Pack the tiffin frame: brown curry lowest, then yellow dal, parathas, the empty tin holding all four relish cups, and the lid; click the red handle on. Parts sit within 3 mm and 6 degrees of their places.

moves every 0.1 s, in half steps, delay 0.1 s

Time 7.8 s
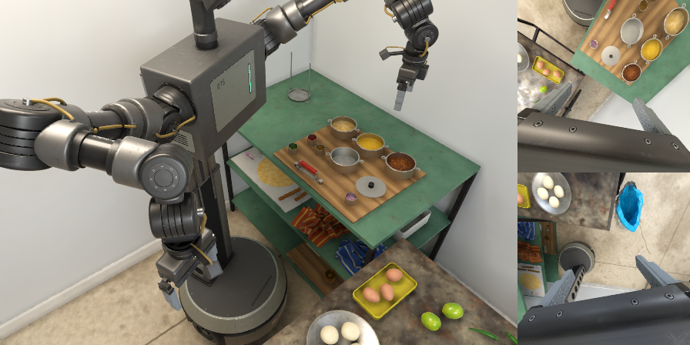C544 R460674353500600500448500415110e402589371 L606671507500600500552500585110e577591561

L504520505500500500460
L510546512500500500460
L518576524500500500460
L525596529500500500460
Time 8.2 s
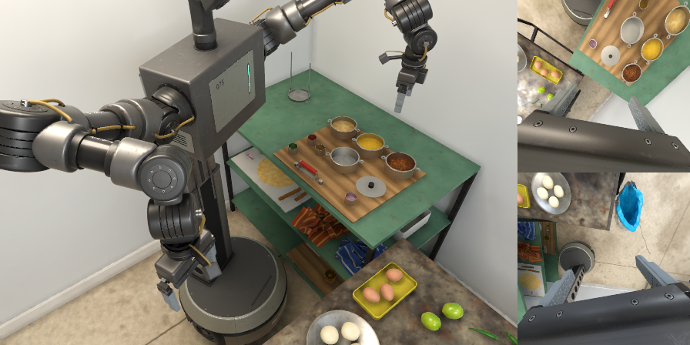C544 R459675353500600500448500415110e403589371 L607676508500600500552500585087e579593562

L526608530500502500460e527558516
L526610530500502500462e528570518
L523608530e527576519
L523610530e526582518
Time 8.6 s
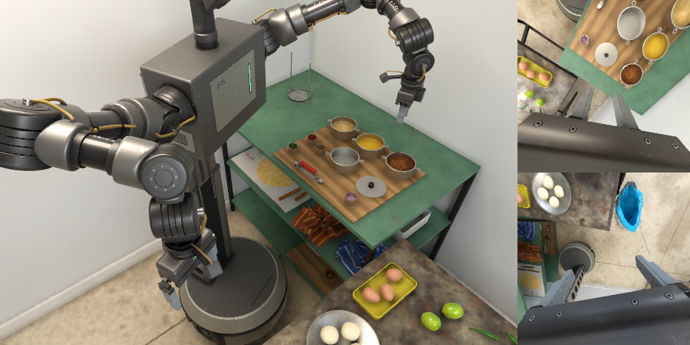C544 R460674353500600500448500415110e403589371 L612697514500600500553500585030e584605565

L526608530e523586517
L527608532
L526610533
L526610530
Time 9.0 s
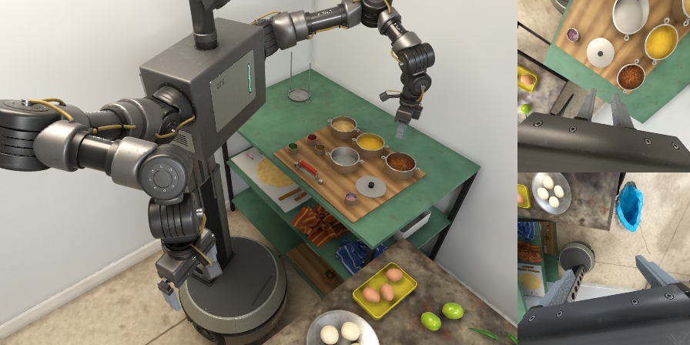C544 R460674353500600500448500415110e403589371 L617719520499600500553500585028e589621568

L525608529499502498500e508580506
L523608530
L524610532
L526606530
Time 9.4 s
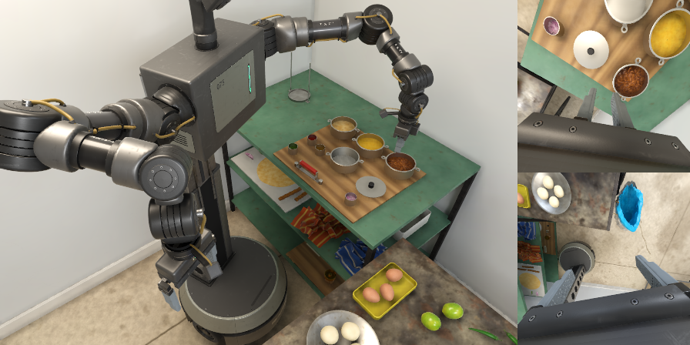C544 R460675353500600500448500415110e402589371 L622740526500600500554500584028e591637568

L523602527
L521592524
L516570518
L510548512
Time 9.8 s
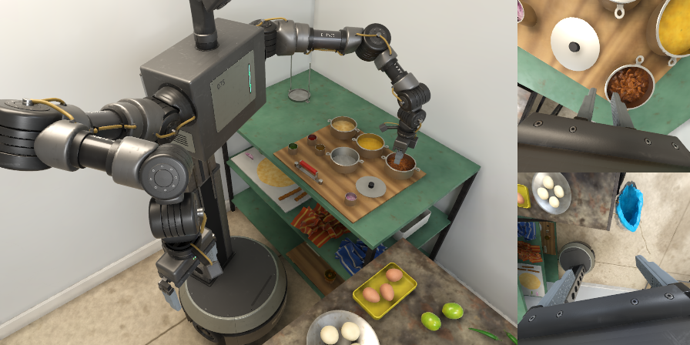C544 R460674353500600500448500415110e402589371 L627760531500600500554500584028e591651565

L506524508
hold
hold
hold
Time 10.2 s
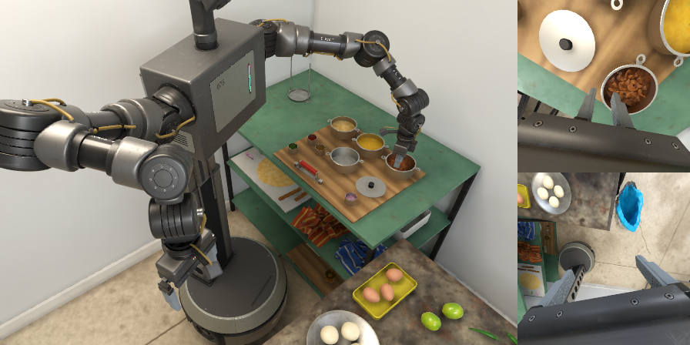C544 R460674353500600500448500415110e403589371 L628764533500600500554500584028e590656563

hold
L499518498
L500536497500502500500
L499552498
L502552499
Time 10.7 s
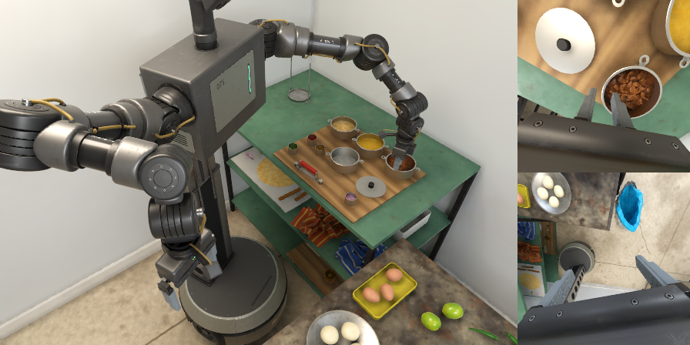C544 R460675353500600500448500415110e403589371 L628768532500600500554500584028e590658562

L500546500
L500534500
L500518500
hold
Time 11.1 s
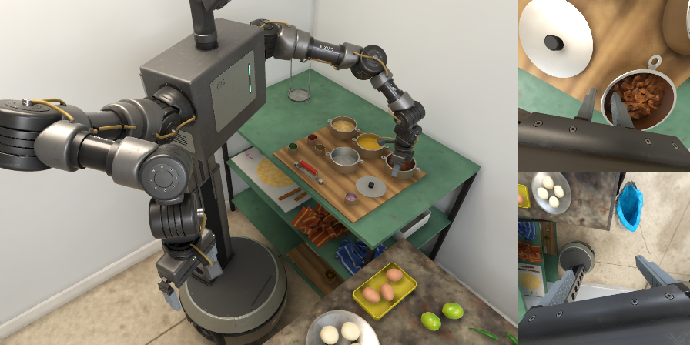C544 R460675353500600500448500415110e403589371 L628777532500600500554500584028e588666558

L500500500
L500500503502500499472
hold
L500500500
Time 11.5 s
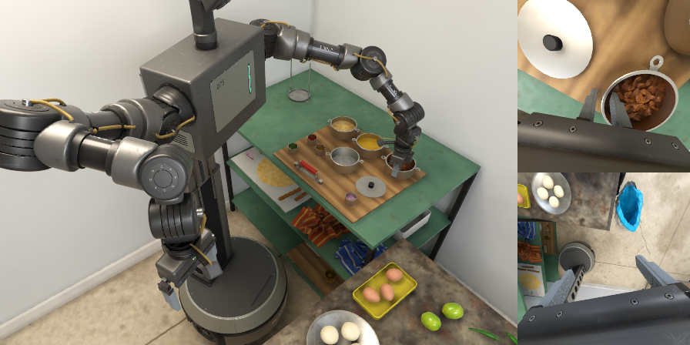C544 R460675353500600500448500415110e403589371 L628777532500600500554500584016e588666558

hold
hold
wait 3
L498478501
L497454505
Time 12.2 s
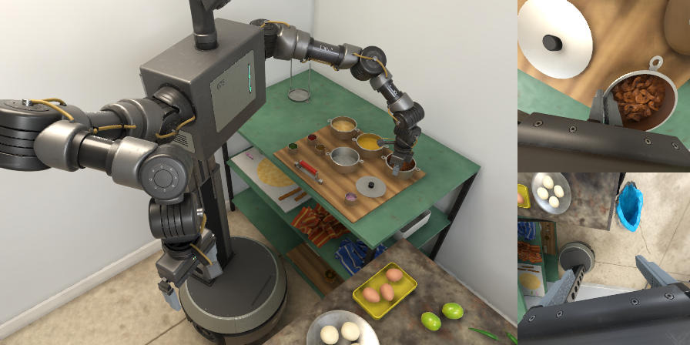C544 R460675353500600500448500415110e403589371 L628777532500600500554500584004e588666558

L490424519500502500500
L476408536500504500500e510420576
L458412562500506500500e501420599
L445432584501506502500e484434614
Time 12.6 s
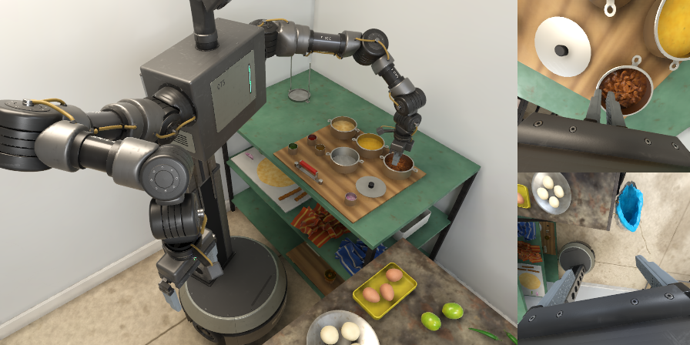C544 R460675353500600500448500415110e403589371 L625763536501600500556500583006e590656567

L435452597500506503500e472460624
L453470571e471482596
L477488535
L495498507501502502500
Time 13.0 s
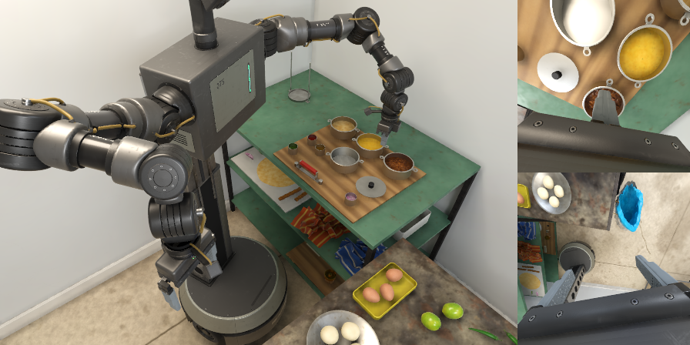C544 R460674353500600500448500415110e403589371 L615754552500600499558500581000e586647589

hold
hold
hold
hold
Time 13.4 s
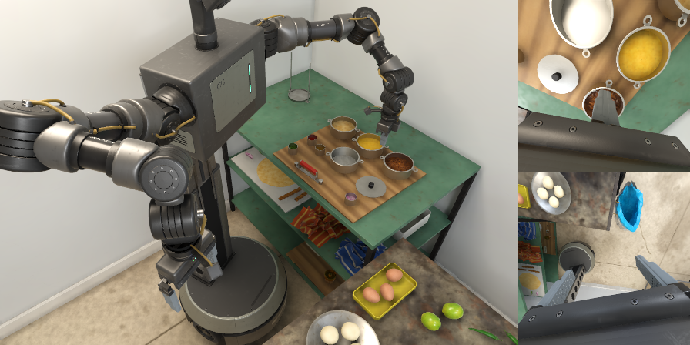C544 R460675353500600500448500415110e403589371 L615754552500600500559500581000e585647590

L507508489500500500528
L517516470
L527526445500498500500
L535534430
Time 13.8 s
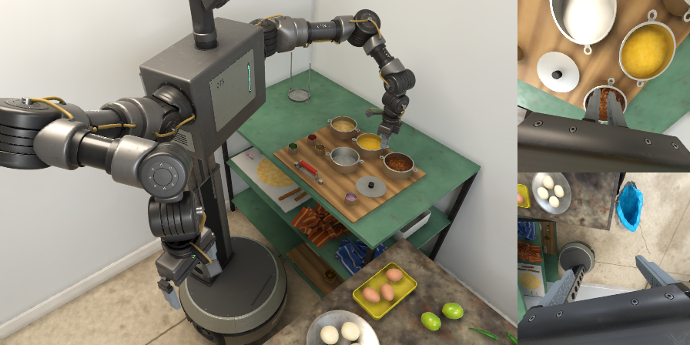C544 R460674354500600500448500415110e403589371 L617756549500600500559500581020e586648587

L537536429499498498500
L533532437
L524524454
L517516467
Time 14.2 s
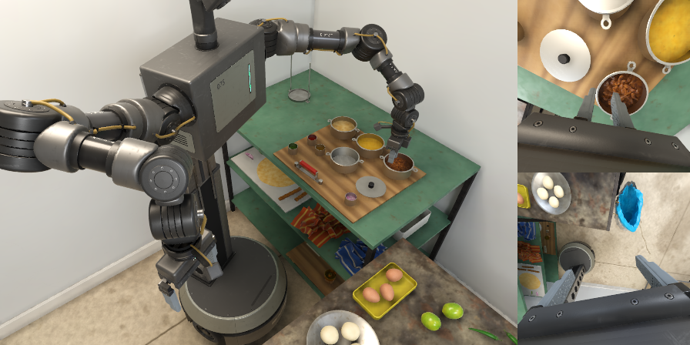C544 R460675353500600500448500415110e403589371 L624762536500600500558500581028e589654572

L508508485
hold
L500500500
L500500500
L500500500500498500500
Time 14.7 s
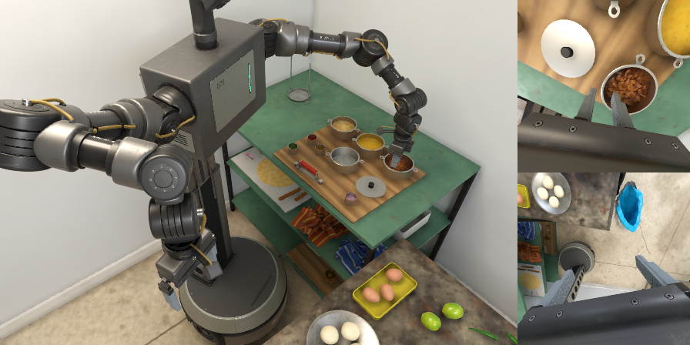C544 R460675353500600500448500415110e403589371 L625764533500600500558500581028e589657567

hold
hold
L500518500
L502536499
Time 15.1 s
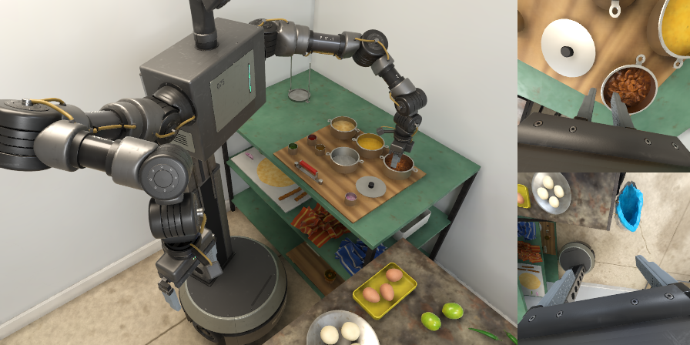C544 R460675353500600500448500415110e403589371 L625764533500600500557500582028e589657566

L502552499
L502552499
L500546500
L498534501e497522481
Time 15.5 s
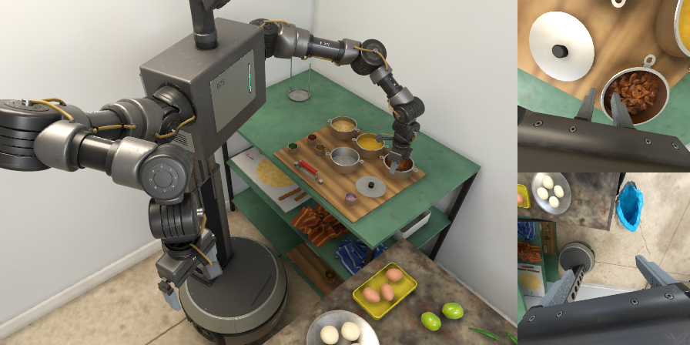C544 R460675353500600500448500415110e403589371 L625774532500600500557500582028e588663563

L500518500
hold
L500502500
L498500501500500500472
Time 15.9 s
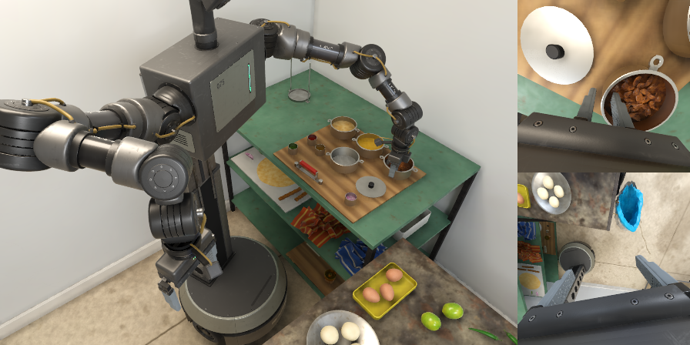C544 R460675353500600500448500415110e403589371 L625777532500600500557500582028e588666560

hold
hold
hold
L500500500
hold
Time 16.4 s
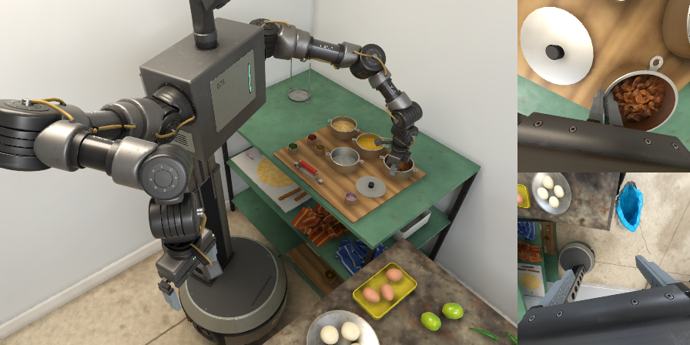C544 R460675353500600500448500415110e403589371 L625777532500600500557500582004e588666560

hold
hold
L500480503
L497454505
L491422518502502499500
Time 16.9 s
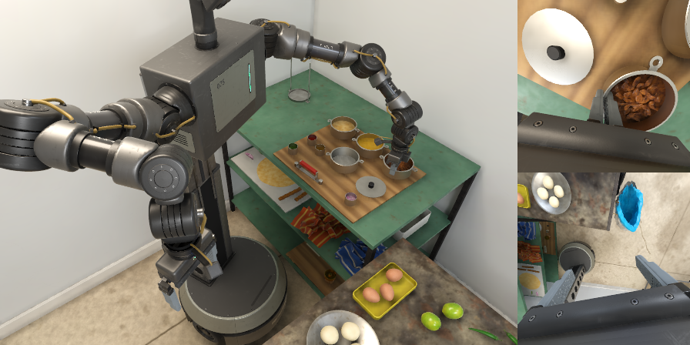C544 R460675353500600500448500415110e403589371 L625775533500600500557501582004e588666561

L479406531502504499500
L463412558500506500500e498426593
L450428580500506500500
L440446596501506502500
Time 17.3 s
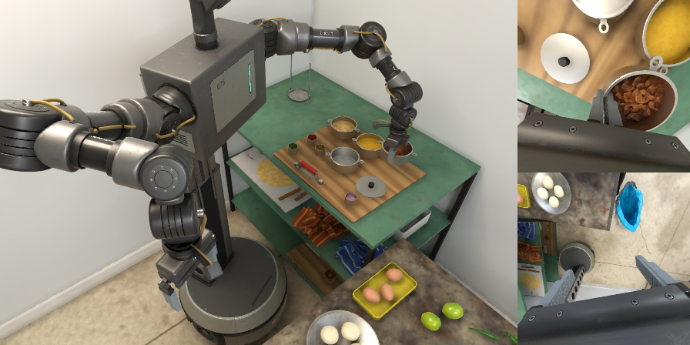C544 R460675353500600500448500415110e403589371 L620759540500600500560500580004e589653574

L437456599501506502500
L434460601501506502500
L434460601500506500500
L432458600502506499500
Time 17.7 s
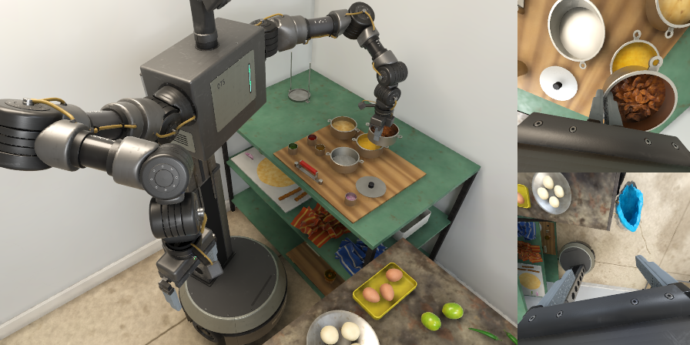C544 R460674353500600500448500415110e403589371 L609751560500600500563500578004e582645598

L435458600502506499500
L435458600501506502500
L435460600501506502500
L435460600501506502500
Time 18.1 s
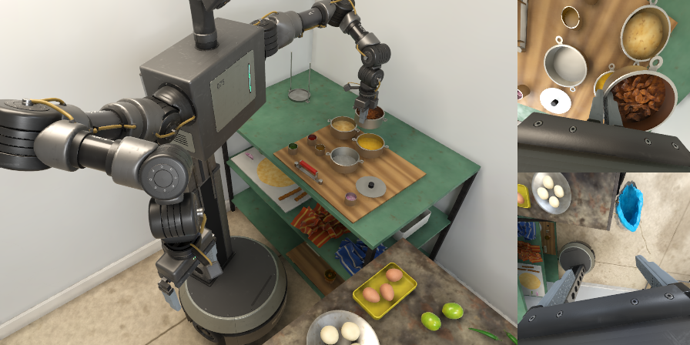C544 R460674353500600500448500415110e403589371 L597743579500600499566501575004e569642620

L435460600502506499500
L435458600502506499500
L434458598502506499500
L434460601501506502500e387500559
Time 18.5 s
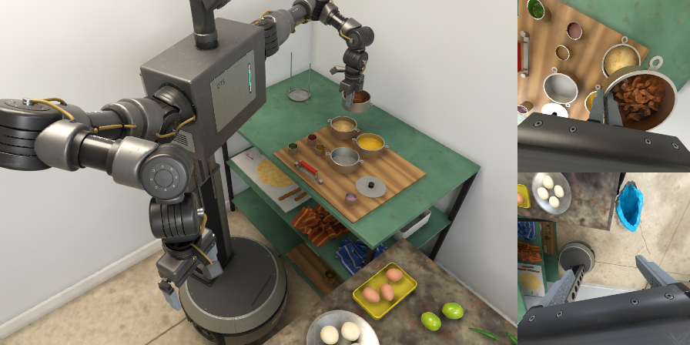C544 R460674353500600500448500415110e403589371 L585735599500600500569500572004e548643637

L435462600501506502500e391482548
Re500500500 L435460600503506500500e396460539
L437458599502506499500e398444529
L437458599502506499500e406428519
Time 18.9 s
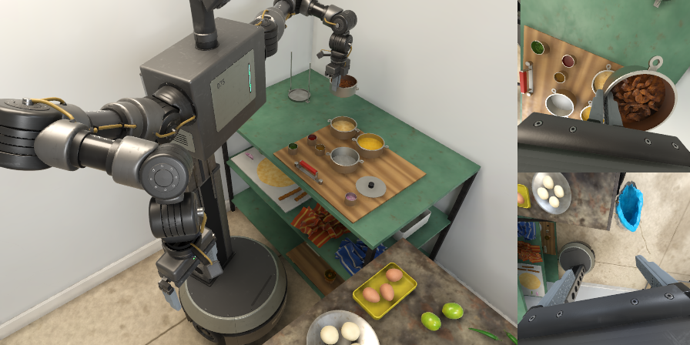C544 R460674353500600500448500415110e403589371 L572728619500600499572501569004e527641648

L435458600502506499500e411414510
L435458600502506499500e418418502
L435460600503506500500e421440499
L437470601503504500500
